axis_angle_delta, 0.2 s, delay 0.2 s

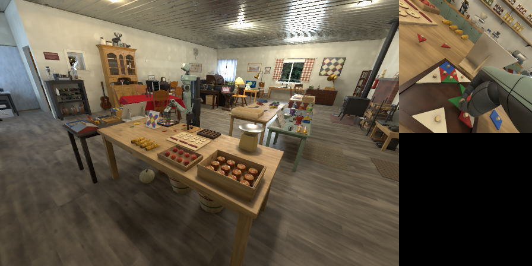R 403 -85 82, 2 0 -100, 100 5 2, 0, tips 19 44 149, 22 70 150, 8 53 81, -13 49 72. Base. Camera 1933 1595 756, -76 -53 -38, -59 81 3

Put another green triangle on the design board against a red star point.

position: -0.3 -0.4 -1.2; rotation: -0.41 0.91 -0.04 0.7; thumb: 0.1 0.6 -0.2; index: 0.1 -0.5 -0.1; middle: 0.0 0.0 0.0; ring: 0.0 0.0 0.0
base: 0.0 0.0 0.0
